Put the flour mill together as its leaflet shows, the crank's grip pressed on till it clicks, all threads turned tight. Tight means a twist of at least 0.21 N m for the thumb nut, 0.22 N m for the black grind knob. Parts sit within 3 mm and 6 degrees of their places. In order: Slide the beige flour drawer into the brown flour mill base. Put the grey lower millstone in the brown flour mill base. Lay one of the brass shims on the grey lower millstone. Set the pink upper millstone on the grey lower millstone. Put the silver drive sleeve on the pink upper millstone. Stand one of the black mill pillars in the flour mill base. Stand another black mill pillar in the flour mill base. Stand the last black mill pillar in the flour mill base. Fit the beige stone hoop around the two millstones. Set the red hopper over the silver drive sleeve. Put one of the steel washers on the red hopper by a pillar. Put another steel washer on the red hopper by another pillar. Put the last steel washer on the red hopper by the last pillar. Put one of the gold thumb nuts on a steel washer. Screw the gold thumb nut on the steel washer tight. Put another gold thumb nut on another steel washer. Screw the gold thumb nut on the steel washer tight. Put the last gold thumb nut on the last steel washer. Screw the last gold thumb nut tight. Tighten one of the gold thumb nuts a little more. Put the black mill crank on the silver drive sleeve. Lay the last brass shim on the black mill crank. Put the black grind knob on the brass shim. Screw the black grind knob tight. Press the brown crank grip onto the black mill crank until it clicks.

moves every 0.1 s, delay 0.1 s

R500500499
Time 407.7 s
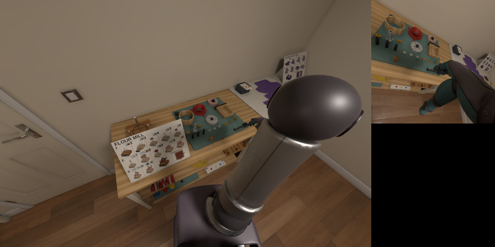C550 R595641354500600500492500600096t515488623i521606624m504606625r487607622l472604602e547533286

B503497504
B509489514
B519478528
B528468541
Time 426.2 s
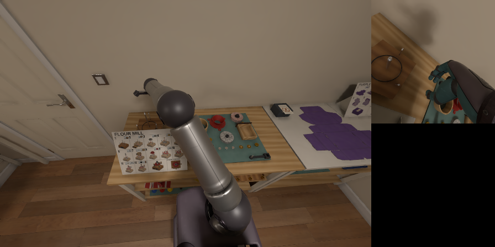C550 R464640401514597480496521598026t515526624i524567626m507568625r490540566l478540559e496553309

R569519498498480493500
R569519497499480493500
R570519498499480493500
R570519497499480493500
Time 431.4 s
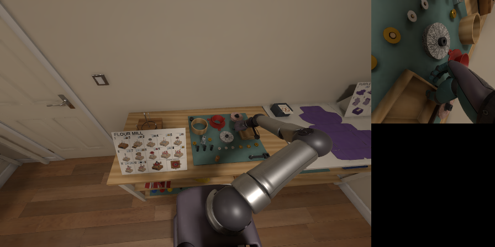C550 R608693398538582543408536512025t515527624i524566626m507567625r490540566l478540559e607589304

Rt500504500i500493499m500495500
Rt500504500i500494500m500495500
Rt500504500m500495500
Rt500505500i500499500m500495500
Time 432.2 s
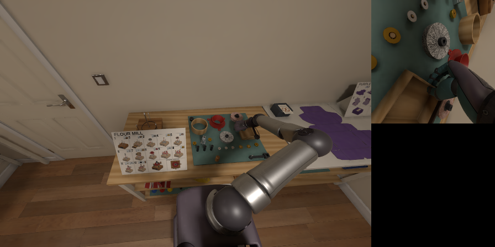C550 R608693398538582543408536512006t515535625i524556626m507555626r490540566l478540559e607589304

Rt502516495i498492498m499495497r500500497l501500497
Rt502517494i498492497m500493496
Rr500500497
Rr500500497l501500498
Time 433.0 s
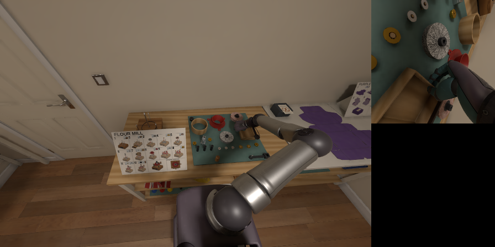C550 R608693398537582543407536512002t515537624i523554625m506554624r490540561l479540554e607589304

R499496499
R499491499r500501498l500501498
R499486499
R499484499r499501498l500501499
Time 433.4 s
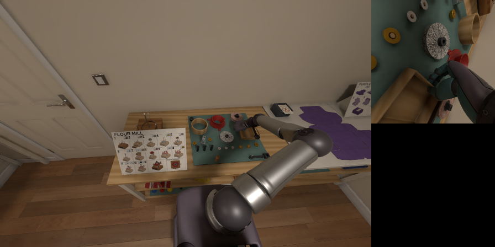C550 R608692398537582543407536512002t515537624i524554625m506554624r490541558l479541552e607589304

R499486498
hold
R499495499501500499500m500495498r500502499l500500499
hold
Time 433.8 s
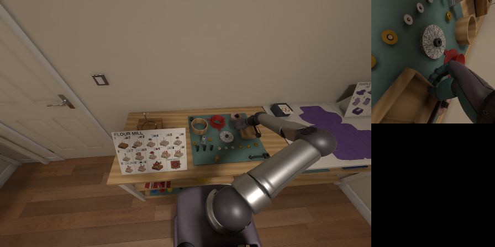C550 R608688398537582543407536512002t515538624i524554625m506554624r490542556l478542551e607586303

hold
hold
R500487499
R499476499
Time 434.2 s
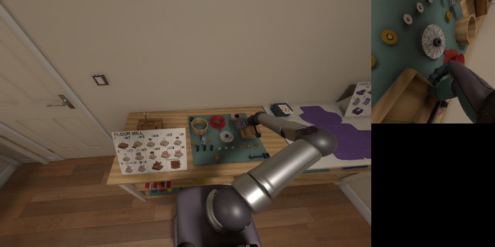C550 R608688398538582543408536512002t515538624i524554625m507554625r490543555l478542551e607585303

R499463499
R499456499
R499454499
R499455499
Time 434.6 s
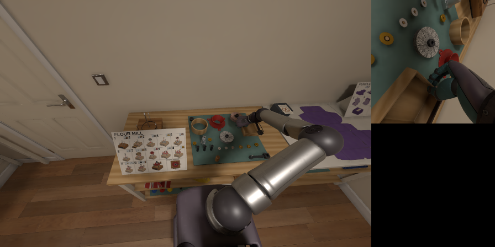C550 R608677398538582543408536512002t515538624i524554625m507554625r490543555l478542551e605578300

R499462499
R499470499
R499482499
hold
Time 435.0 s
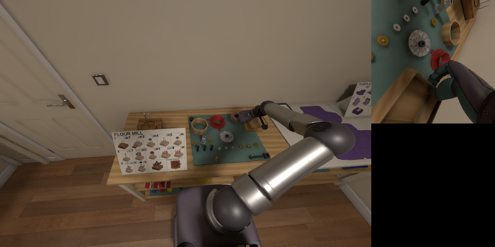C550 R608666399538582543408536512002t515538624i524554625m507554625r490543555l478542551e603573298

Ri498491497m499495498
hold
hold
B500504500
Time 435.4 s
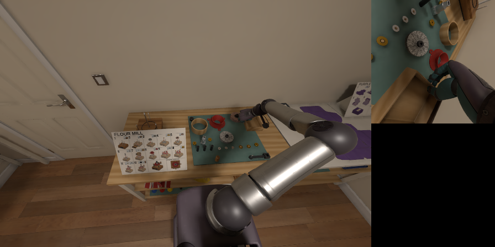C550 R608664398538582543408536512001t515538624i524554626m506554625r490543555l478542551e603572298

B501517500
B502533500
B503545499
B503545499
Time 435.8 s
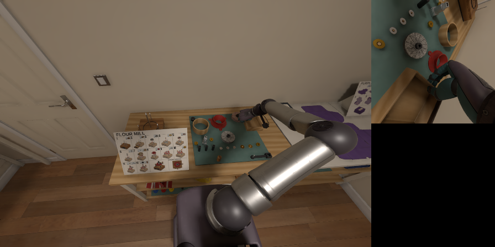C550 R604670398537582543407536511001t515537624i524554626m506554625r490543555l478542551e599577298

B502536500
B501518500
hold
hold
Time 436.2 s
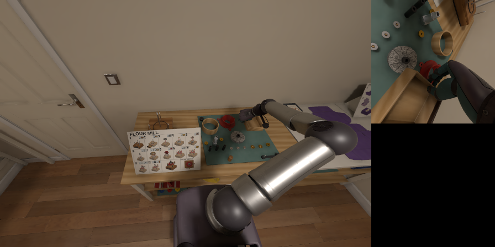C549 R610663403538582543408537511001t515537624i524554626m506554625r490543555l478542551e607571302

Rt500515495i497491496
hold
hold
hold
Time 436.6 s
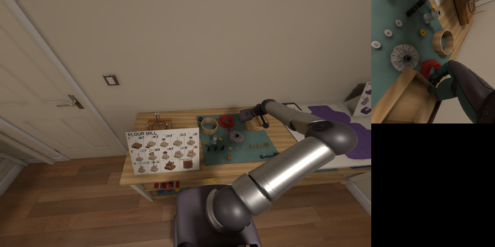C549 R608667400537582544407536511001t515537624i524554625m506554625r490543555l478542551e603574299

hold
hold
R491497499500505500500
R481496500500511500500
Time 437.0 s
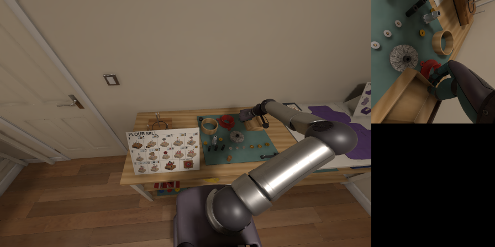C549 R608667400538582543408536512001t515537624i523554625m506554625r490543555l478542551e604574299

R470495501500518499500
R463496501501522499500
R460495501501525499500
R460496501501526500500
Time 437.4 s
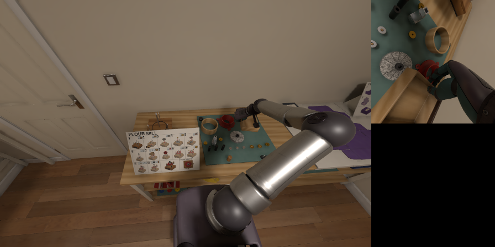C549 R600666400546582535412537529001t515537624i523554625m506554625r490543555l478542551e598567301

R460495501500526500500
R460496501500526500500
R460495501501526500500
R460495501501526499500
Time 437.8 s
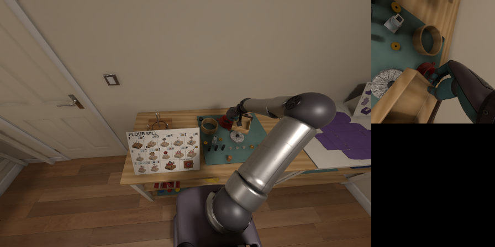C549 R588665400554582521424536553001t515537624i523554625m506554625r490543555l478542551e582556308

R461494502501526499500
R461494502500525499500
R461494502500526500500
R461495502501526500500
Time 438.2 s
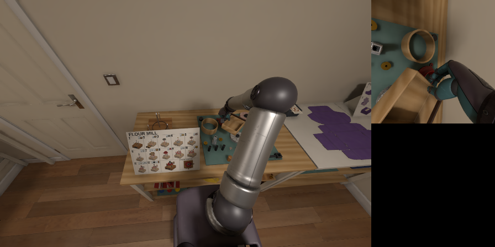C549 R575664400558581505442536573001t515537624i523554625m506554625r490543555l478542551e559550315

R461495502501526500500
R461495503501526499500
R462494503501526499500i498490496m500496499
R462495502500526499500
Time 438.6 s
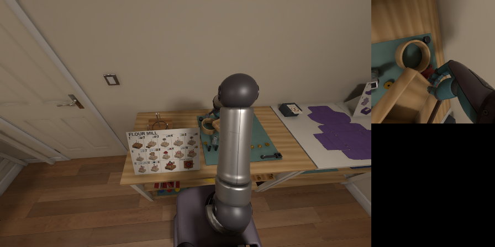C549 R563662401557582489466536587001t515537624i523554625m506554625r490543555l478542551e536549319

R462495502500526499500
R463496501500525500500
R463496501500525500500
R464496500500526500500
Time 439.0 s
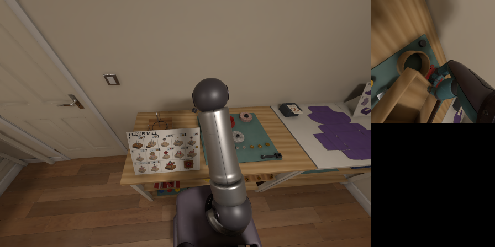C549 R551661401551582473492535593001t515537624i524554625m507554625r490543555l478542551e519553320

R464496499500526499500
R464496498500526499500
R465496497500526499500
R465496495500526500500
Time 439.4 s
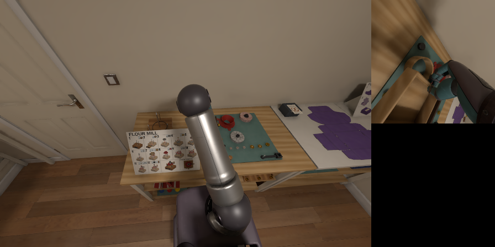C549 R539660400542581460519535592001t515537624i524554625m507554626r490543555l478542551e508559321

R466496494500526500500
R466496493500525500500
R467495492500525500500
R467496491500525500500
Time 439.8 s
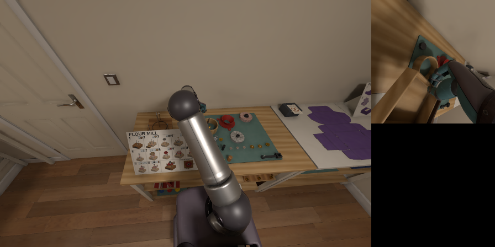C549 R527659398529582450545535582001t515537624i524554625m507554626r490543555l478542551e501564322

R467495489500526500500
R467496488500526500500
R468495487500526500500
R468496486500525500500
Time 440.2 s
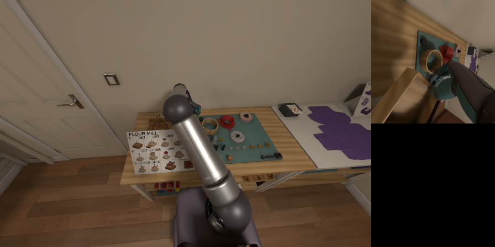C549 R515658395514582444567534566001t515537624i524554625m507554626r490543555l478542551e496568322

R468496485500525500500
R468496483499526500500
R469496481499526500500
R469495480499526501500
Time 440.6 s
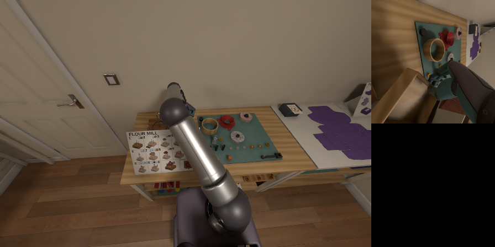C549 R504654393495582443585533541001t515537624i524554625m507554626r490543555l478542551e494569326

R469496479500526501500
R470496478500525501500
R471496477500525500500
R473495478499523500500
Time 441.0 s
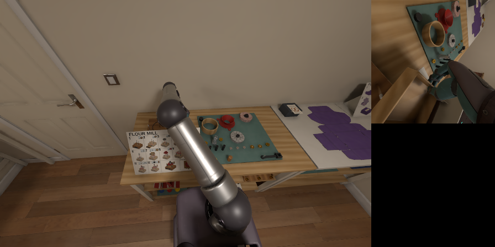C549 R494653387481582446592534519001t515537624i524554625m507554626r490543555l478542551e493570325

R477496481499519500500t501514495m499495497
R483497485499515500500
hold
R496498495
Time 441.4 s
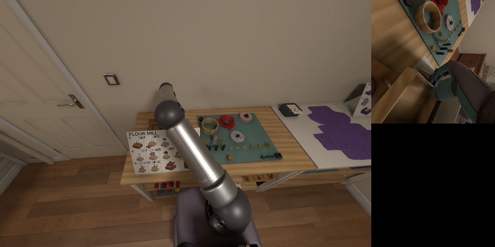C549 R486653382471582451594533499001t515537624i524554625m506553625r490543555l478542551e491569323

R500498498500501501500
hold
hold
R501499499500500501500
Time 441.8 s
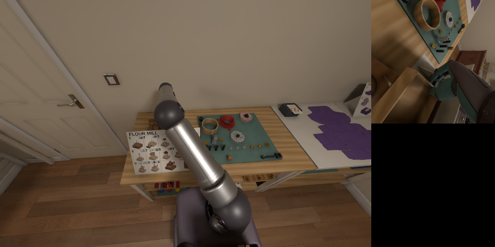C549 R486652381469582451594533497001t515537624i524554625m506553625r490543555l478542551e491568322

R499502496
R497508490501501500500
R494513485501501499500
R492516481501501498500
R491518481500500498500
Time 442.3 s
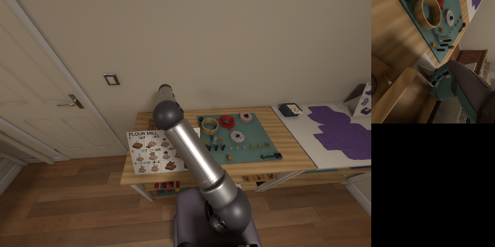C549 R485655379469582452594533496001t515537624i524554625m506553625r490543555l478542551e490568321

R490520481500500498500
R491521482499500498500
R491521484
R492521486498500499500e488512497
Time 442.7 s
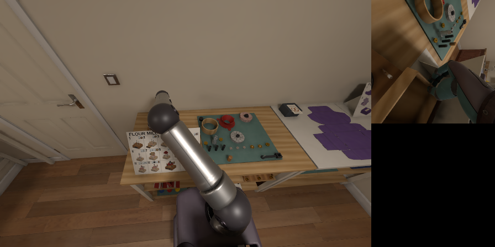C549 R481661373471583452595531496001t515537624i524554625m506553625r490543555l478542551e486569318

R493521487e489513499
R494521487498500500500
R495519487m500497498
R496518486
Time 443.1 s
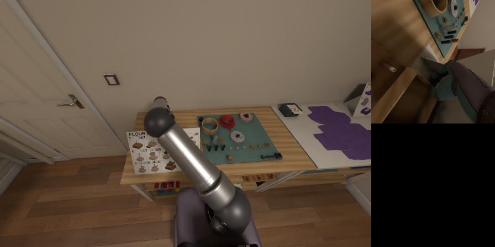C549 R479668369472582451595529496001t515537624i524554625m506553625r490543555l478542551e483572318

R497516486499499501500
R497515487
R497515488
R497516489
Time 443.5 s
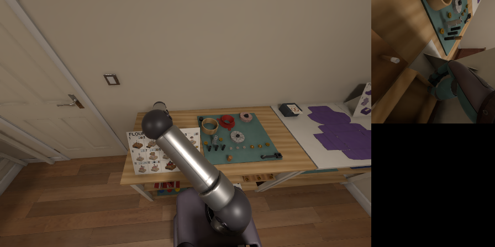C549 R477675364472582449595530496001t515537624i524554625m506554625r490543555l478542551e481574317

R497517491
R498518492501500501500
R499518494
R499517495502500501500
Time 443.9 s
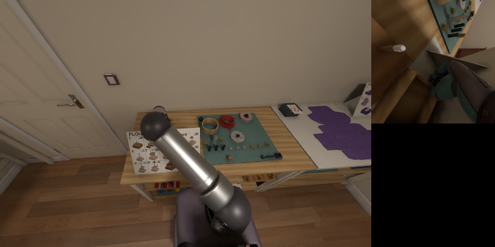C549 R476681362472582450595530496001t515537624i524554625m506554625r490543555l478542551e479576317

R498516496502500501500
R498515497502500501500
R498514498502500501500
R499512499502500502500
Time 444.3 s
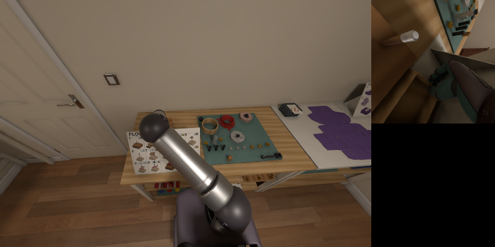C549 R475686361472582451595531497001t515537624i524554625m506554625r490543555l478542551e478578317

R499511500502500502500
R500511500502500502500
R500510500502499502500
R500508500
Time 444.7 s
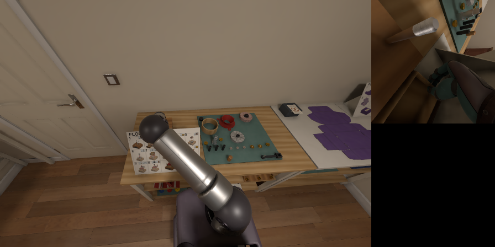C549 R474690361470583453595532497001t515537624i524554625m506554625r490543555l478542551e478580317

hold
R501501499500500501500
hold
R501499499
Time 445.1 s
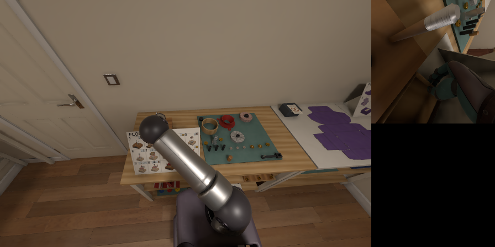C549 R474692361470583453594533499001t515537624i524554625m506554625r490543555l478542551e477581317

hold
hold
hold
R502499499
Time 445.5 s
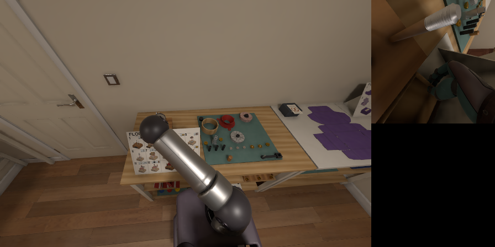C549 R474693361470583453594534498001t515537624i524554625m506554625r490543555l478542551e477581317

R503499499
R504499499
hold
Ri497489495m500497499
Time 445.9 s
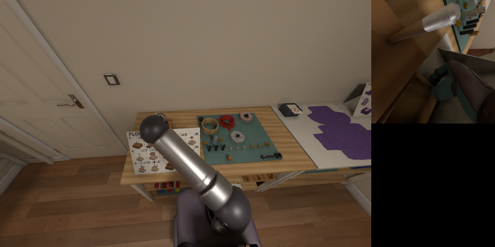C549 R474693361470583453594534498001t515537624i524554625m506554625r490543555l478542551e477581317

hold
hold
R500499500
R498499500500501501500
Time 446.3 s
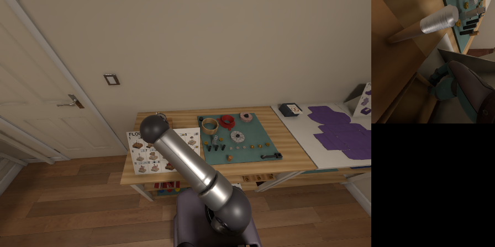C549 R474693361470583453594534498001t514537624i522553625m507554625r490543555l478542551e478580318

R495499500
R494500500499502501500
R494500500
R494500501
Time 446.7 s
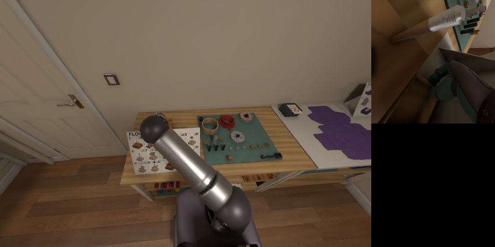C549 R473693361469583453594534497001t514537624i522553625m507554625r490543555l478542551e477581318

R495499502500501501500
R496499504
R498499506
R499499507
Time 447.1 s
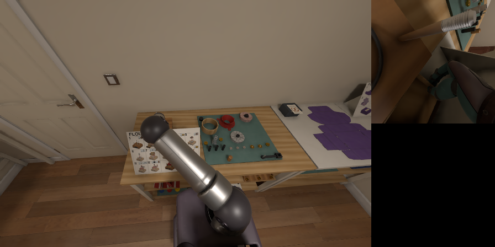C549 R471693362468582453594534496001t514537624i522553625m507554625r490543555l478542551e478582319

R500499507
R501499506
R501498507
R501499499
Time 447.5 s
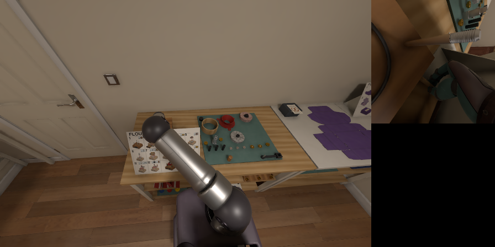C549 R470693364468582453594534496001t513537624i522553625m507554625r490543555l478542551e478584320

Rt503514495i499491496
hold
hold
hold
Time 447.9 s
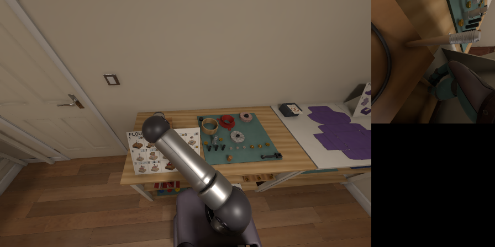C549 R470693364468582453594535496001t514537624i523553625m507554625r490543555l478542551e478584320

hold
R501498499
R501498499500500500500
R502498499500501498500
R502498501
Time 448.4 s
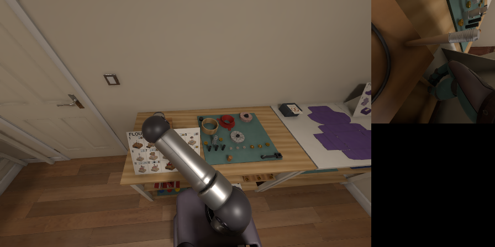C549 R470693364468582453594534496001t514537624i523553625m507554625r490543555l478542551e478583320

R501498503
R501499505
R501499506
R501499506
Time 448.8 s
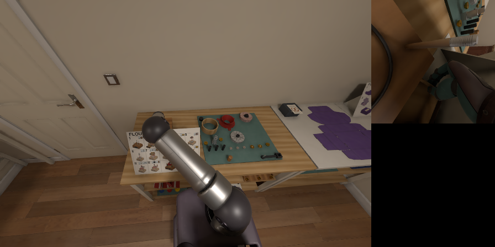C549 R471693365469583454594533495001t514537624i523553625m507554625r490543555l478542551e478584320

R500499506
R500499506t503515495m499495498
R500499507500500501500
R500498507
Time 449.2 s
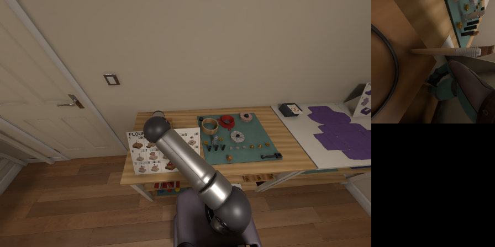C549 R470693367469583453594532495002t514537624i523552624m507555625r490543555l478542551e478586321

R500498507
R500499507i499493498
R500499506
R500499507
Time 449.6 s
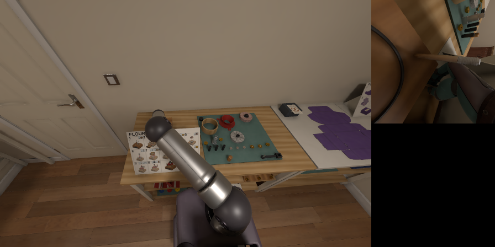C549 R470693370469583453594533495002t513537624i523551625m506556626r490543555l478542551e479588323

R501499499
Rt505516494i498494497m499492496
hold
hold
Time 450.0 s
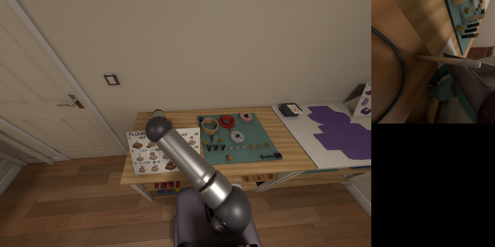C549 R470693370469583453594533496002t513536624i523551625m506556625r490543555l478542551e479588323

hold
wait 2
R501499497500502500500
R502499494500504500500
R502498492500506499500
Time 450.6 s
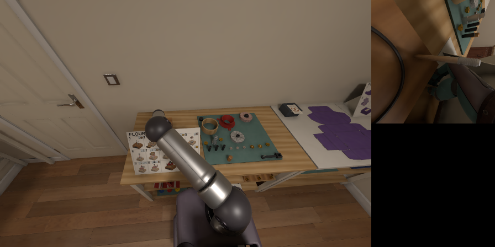C549 R470693369469583454594533495002t513536624i523551624m506556625r490543555l478542551e479587323

R503498491500507499500
R503498491500507498500
R503498491500507498500
R503498491500508498500
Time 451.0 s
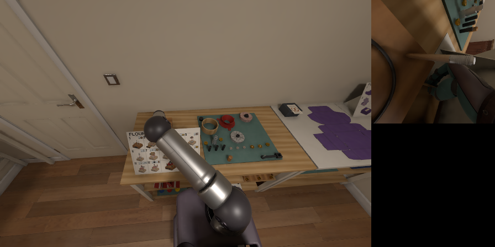C549 R471693367467584456594531488002t514537624i523552624m506556625r490543555l478542551e479586322

R502498491500508498500
R502499492500507498500
hold
R502499497
